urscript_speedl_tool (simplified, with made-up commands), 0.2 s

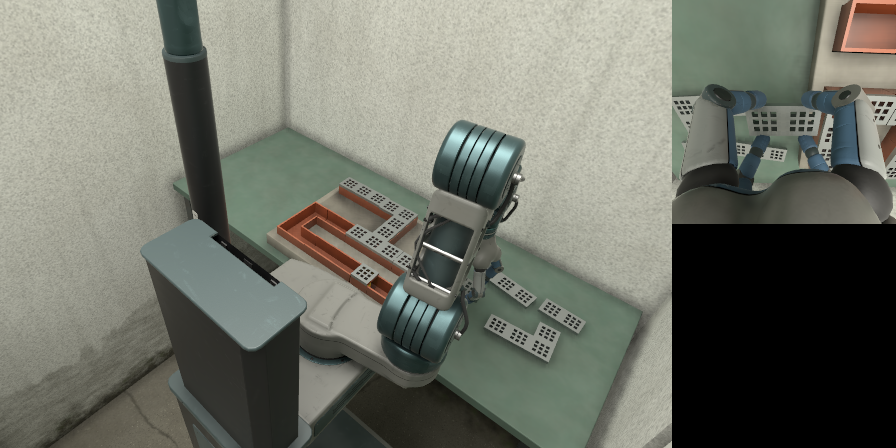R 334 761 687, 1 100 0, -11 0 99, 68, tips 0 -44 157, 43 0 157, 0 43 157, -43 0 157. Base. Camera 857, 4 66 75, 100 -6 0

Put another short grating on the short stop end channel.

speedl(in_tool([0.256, 0.016, 0.002, 0.00, 0.00, 0.05]), a=5)
rq_move(171)
set_thumb([0.000, 0.000, 0.000])
set_index([0.000, 0.000, 0.000])
set_middle([0.000, 0.000, 0.000])
set_ring([0.000, 0.000, 0.000])
set_base([0.000, 0.000, 0.00])
